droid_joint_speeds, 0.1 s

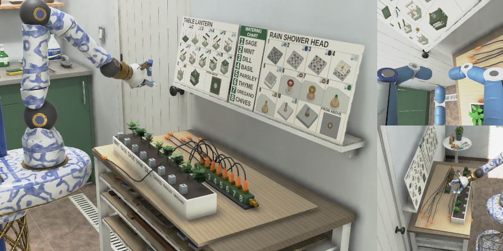R joints 20 -3 24 139 136 30 25, 542 118 1176, 84 39 -37, -28 -27 -92, 30, tips 0 -23 133, 20 12 132, -20 12 132. Torso joints 576. Base. Camera -365 -1621 1623, 50 81 -31, 85 -53 0

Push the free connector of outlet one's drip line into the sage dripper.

[-0.17, -0.25, 0.18, -0.10, 0.17, -0.98, 0.29, 0.79, 0.000, 0.000, 0.000, 0.000, 0.000, 0.000, 0.000, 0.000, 0.000, 0.000, 0.000, 0.000, 0.00]
